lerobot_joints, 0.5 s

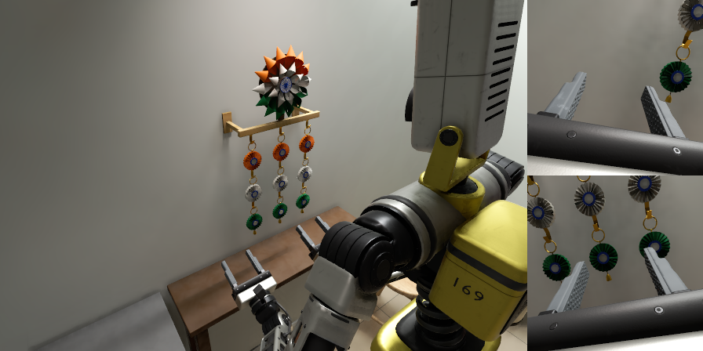R joints 9 12 -74 95 -99 -75 -80, 383 6 190, 95 0 32, 0 -100 0, 68. L joints -15 41 -36 103 -112 -57 -43, 408 252 160, 95 0 32, 0 -100 0, 68. Torso joints 460. Camera -160 530 801, 72 -47 -50, -55 -83 -1
{"right_j1.pos": 8.6, "right_j2.pos": 12.3, "right_j3.pos": -74.0, "right_j4.pos": 95.3, "right_j5.pos": -99.1, "right_j6.pos": -75.4, "right_j7.pos": -80.1, "right_grip.pos": 62, "left_j1.pos": -14.8, "left_j2.pos": 40.7, "left_j3.pos": -35.5, "left_j4.pos": 102.7, "left_j5.pos": -111.8, "left_j6.pos": -56.7, "left_j7.pos": -43.1, "left_grip.pos": 62, "t1.pos": 460.4}

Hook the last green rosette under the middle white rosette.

{"done": true}
